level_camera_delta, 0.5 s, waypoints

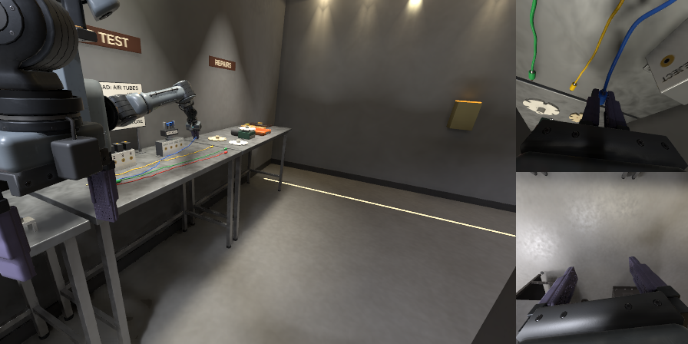R -205 173 223, 0 100 0, 20 0 98, 94. L -423 369 1646, 4 89 45, -100 0 9, 14. Base. Camera 470, 2 35 94, 100 -7 0

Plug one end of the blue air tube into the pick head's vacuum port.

R500500500 L491482450500457500486
